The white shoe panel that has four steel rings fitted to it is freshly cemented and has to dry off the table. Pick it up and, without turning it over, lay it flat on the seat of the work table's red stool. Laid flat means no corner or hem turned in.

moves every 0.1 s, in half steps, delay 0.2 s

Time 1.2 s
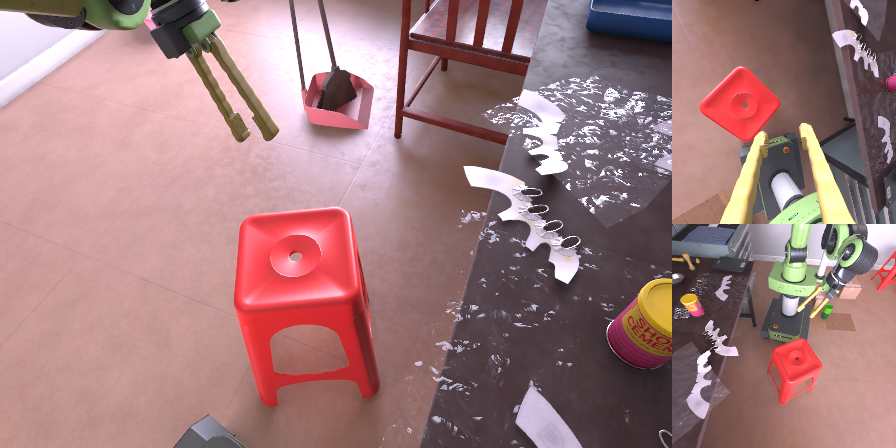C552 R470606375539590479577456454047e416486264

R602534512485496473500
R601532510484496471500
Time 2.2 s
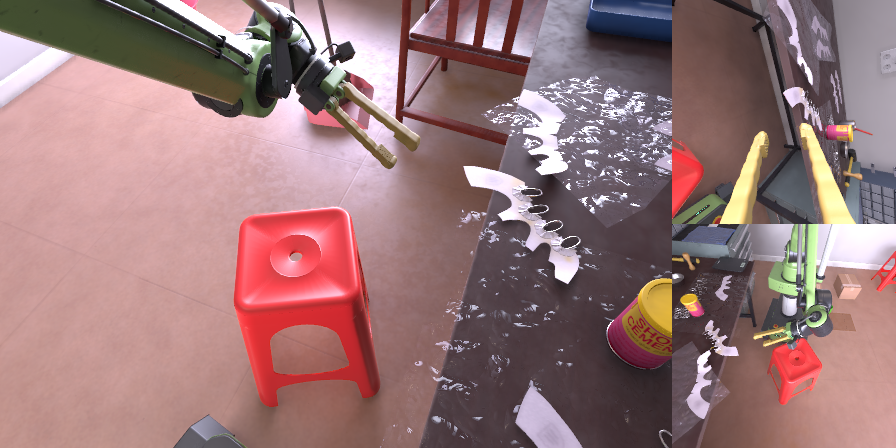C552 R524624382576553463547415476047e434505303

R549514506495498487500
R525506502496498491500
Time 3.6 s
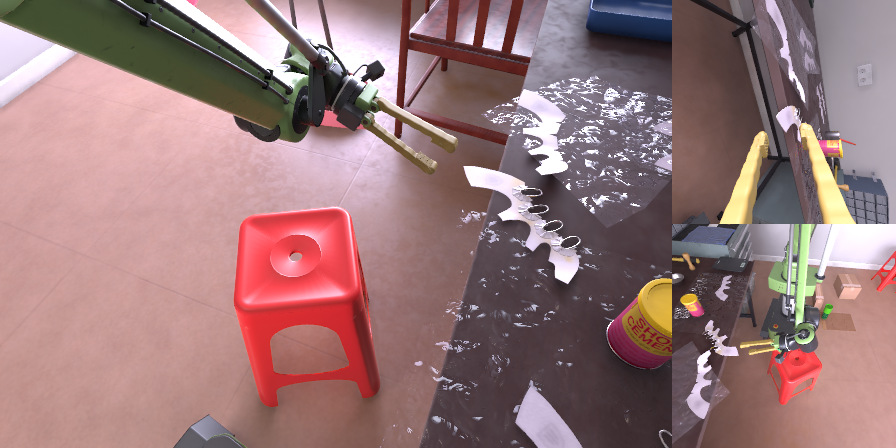C552 R536628383582542461538409482047e440512311

R537522483491500482500
R544522477490500478486
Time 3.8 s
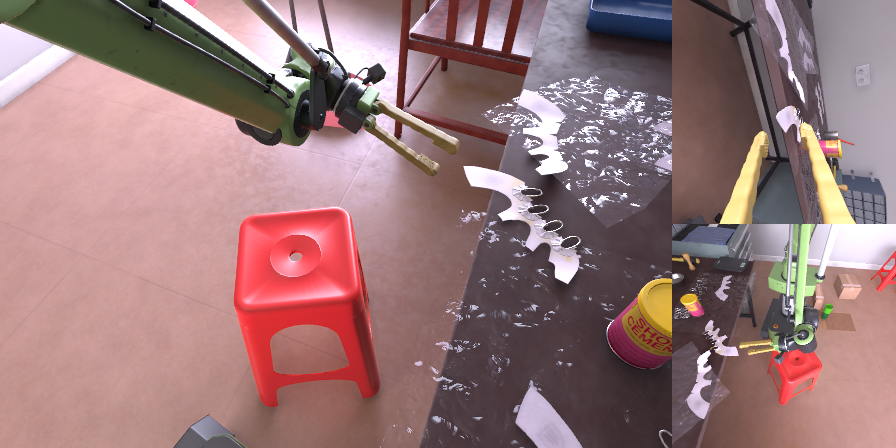C552 R539630382584538461534407484043e442515313

R544518477492500484500
R538508480496500491465
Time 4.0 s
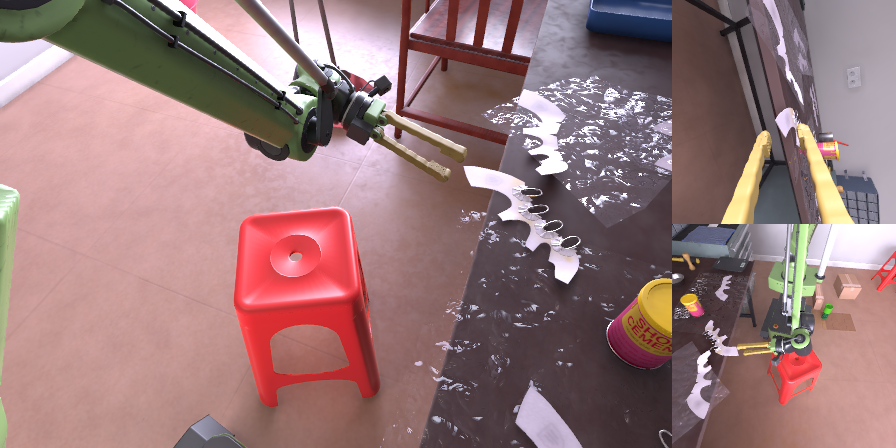C552 R545633379587527459525404488032e445519317

R531502484499500494500
R526500487
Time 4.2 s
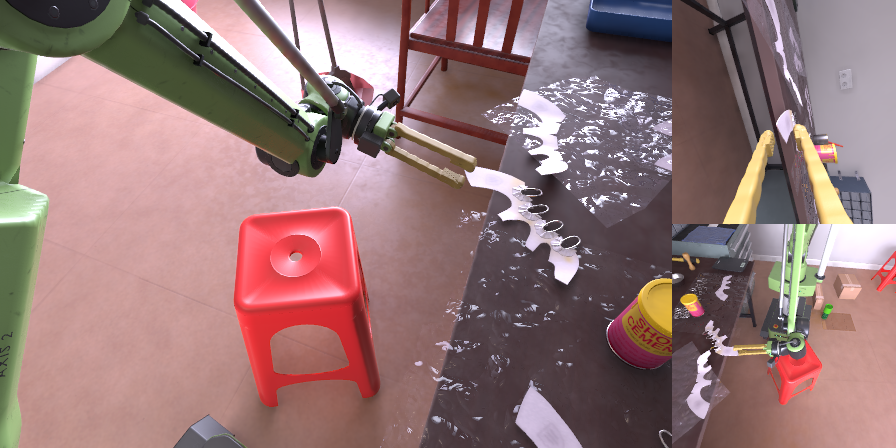C552 R548634378588525459523403489025e448521318

R514498490
hold
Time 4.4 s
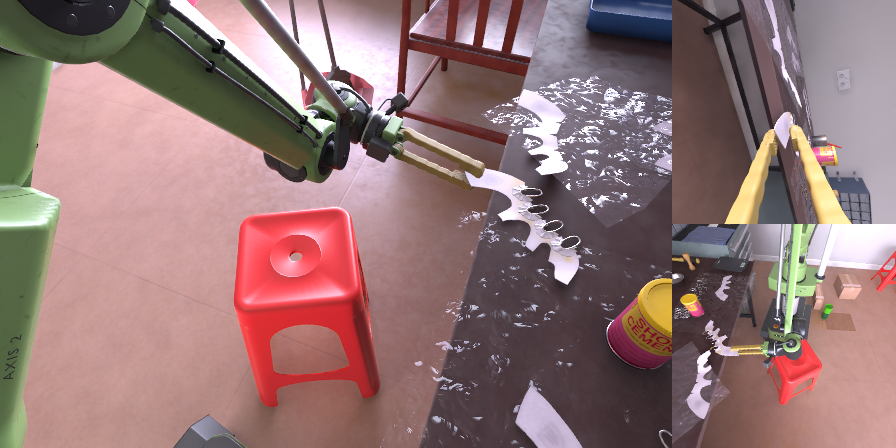C552 R551634377588524459522403490009e449522318

hold
hold
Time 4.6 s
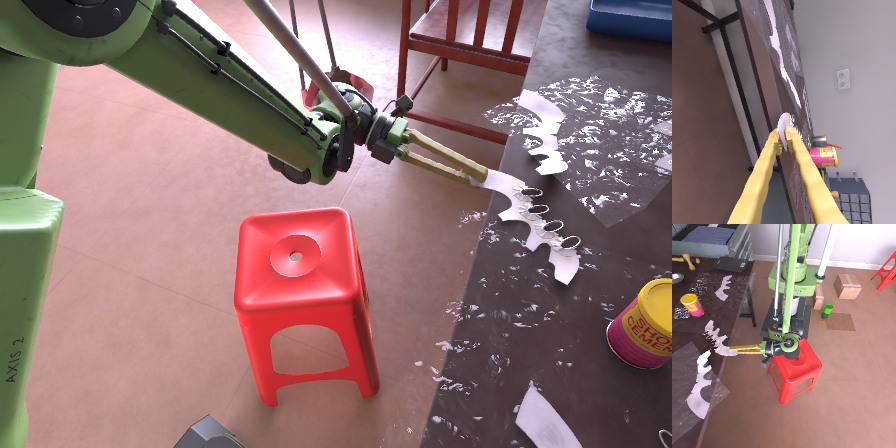C552 R551634376588524459522403490001e450522318

R498482500
R498462500
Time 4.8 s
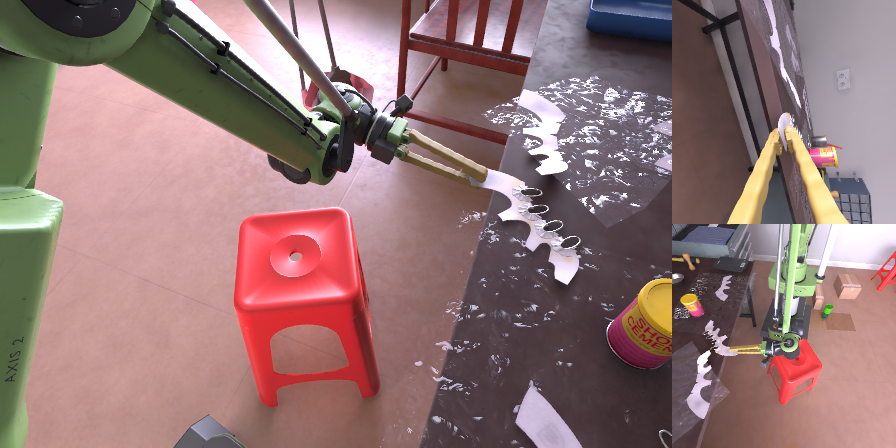C552 R551634376588524459522403490001e450522318

R496438499
R496420499
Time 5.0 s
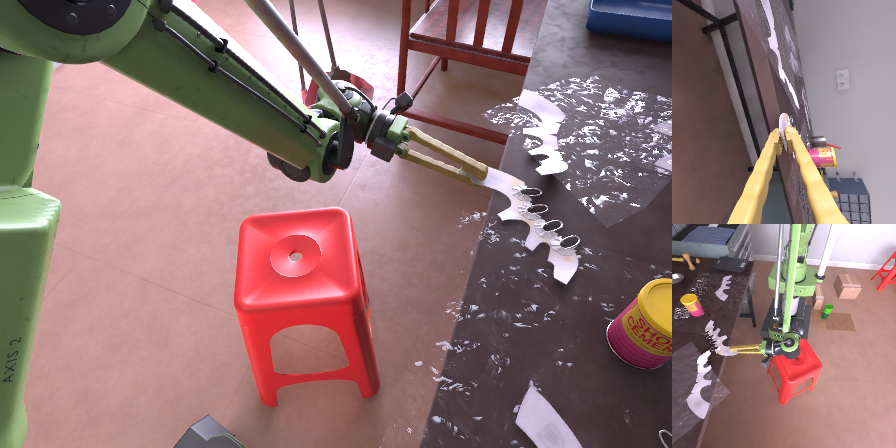C552 R551629376588524459522403490001e449520316

R490408500
R484404504500498500500
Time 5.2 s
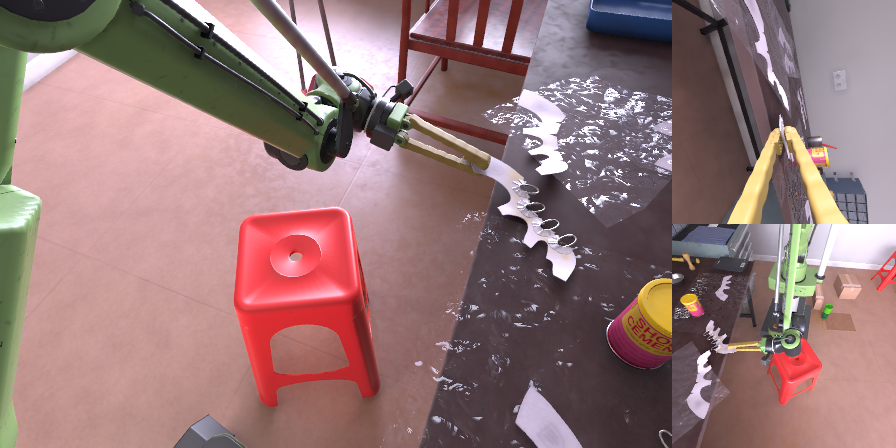C552 R551622376588524459522403489001e446515312

R475404506500496498500
R465408509500494498500
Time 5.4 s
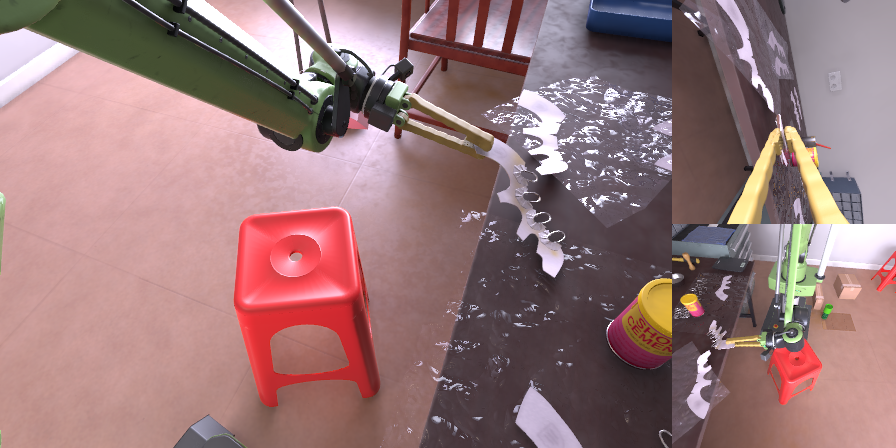C552 R549612377588525459523403489001e443510306

R452418514500490498500
R440428517500488498500
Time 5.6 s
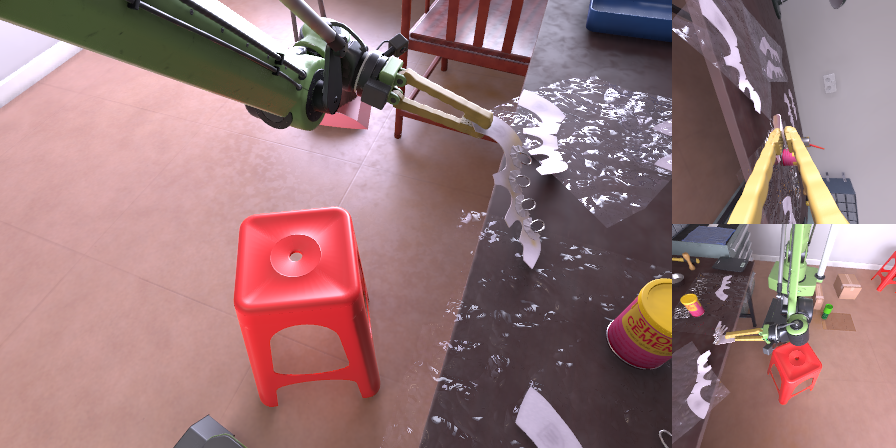C552 R546602378589525461523403490001e439505301

R433442519500486498500
R431458519500486498500
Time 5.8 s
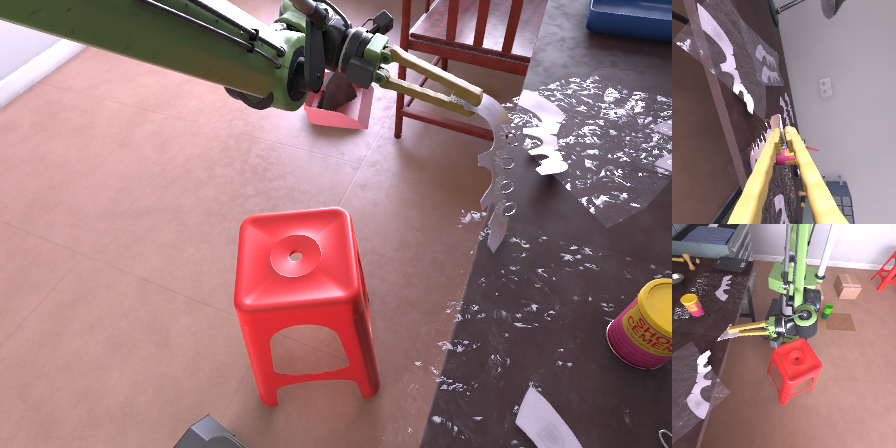C552 R539595380590525465523403491001e434501296

R444474514500490498500
R464486511500492500500
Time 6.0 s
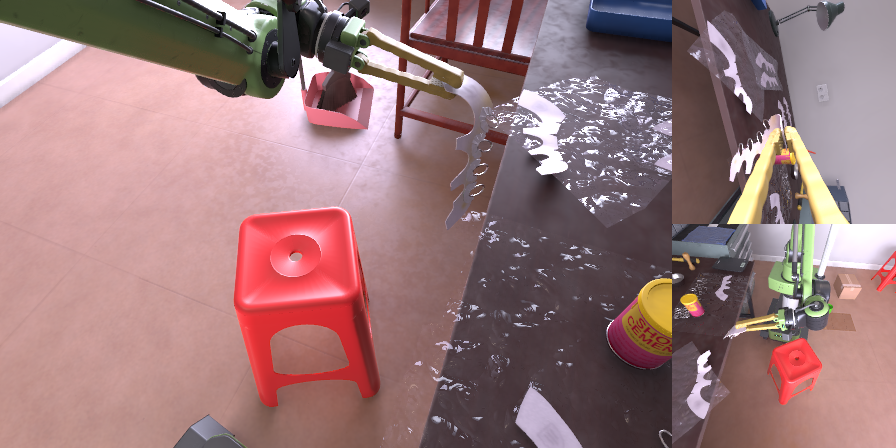C552 R530589382592524471523403492001e430498292

R483492504500496500500
hold
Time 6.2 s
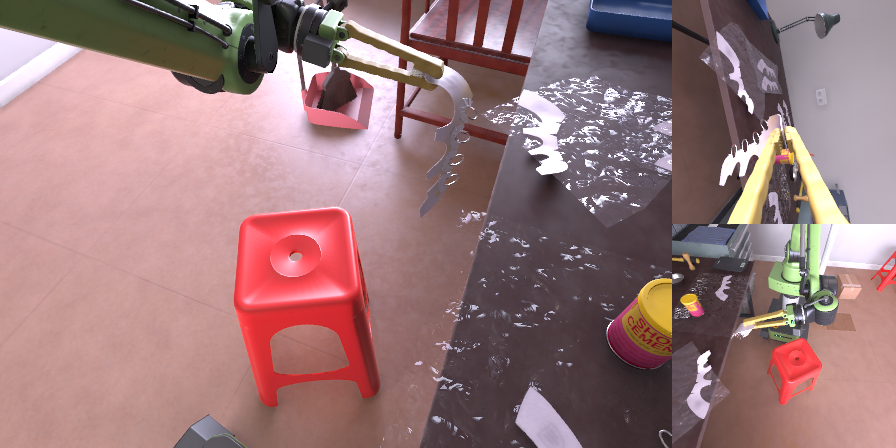C552 R527588384593525473524403493001e428496290

hold
hold
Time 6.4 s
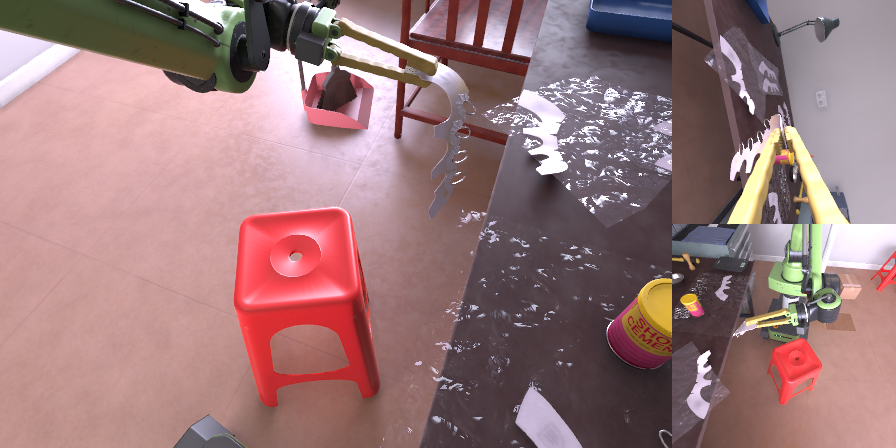C552 R527588384593524473523403493001e427496290

hold
hold
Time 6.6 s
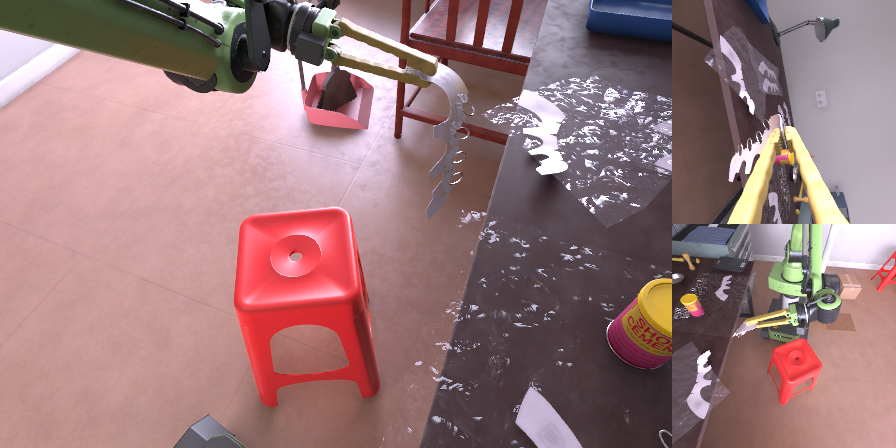C552 R527588384593524473523403493001e427496290

hold
hold
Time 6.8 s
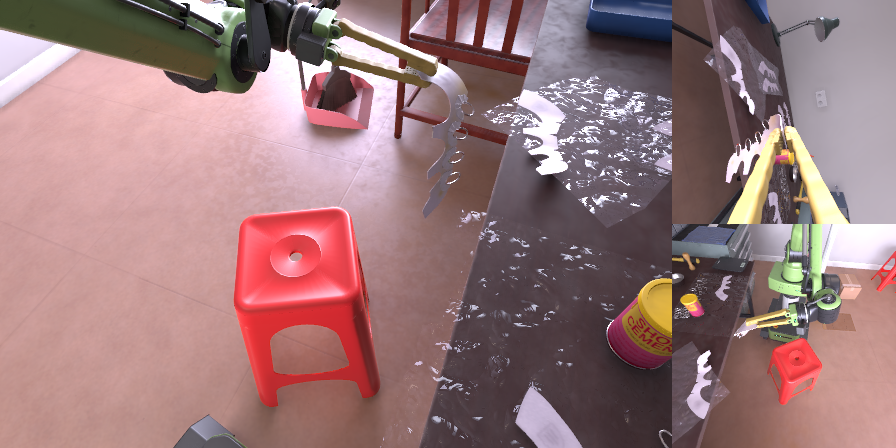C552 R527588383593524473523403493001e427496290

hold
hold
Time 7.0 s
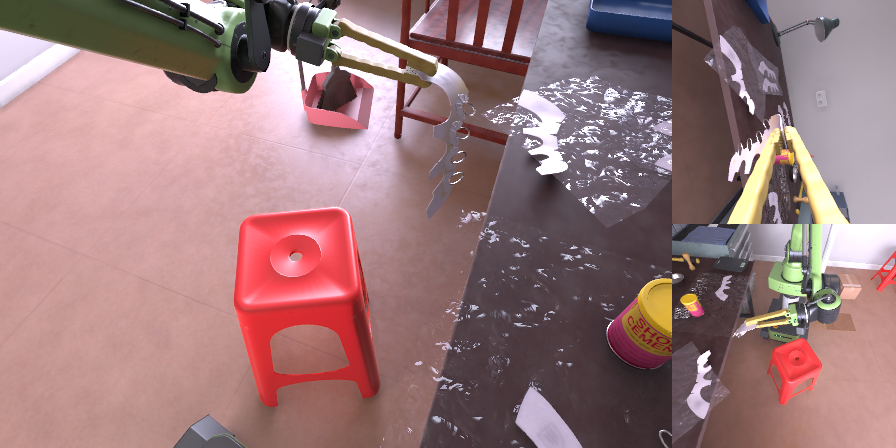C552 R527588383593524473523403493001e427496290

hold
hold
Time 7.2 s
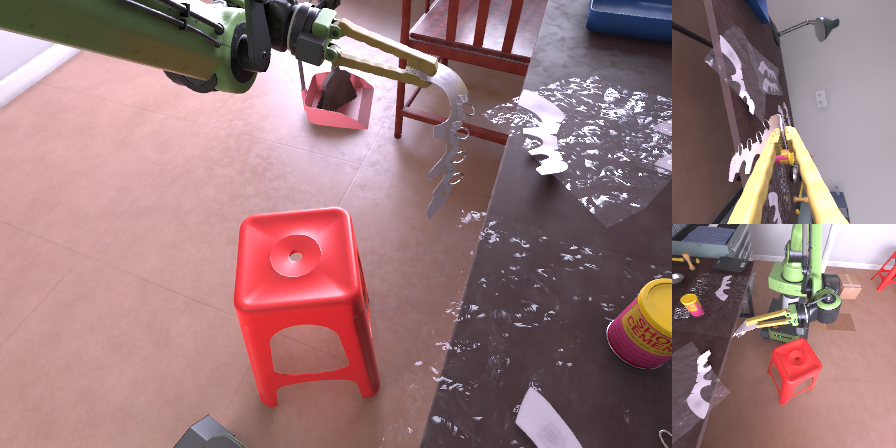C552 R527588383593524473523403493001e427496290

hold
hold
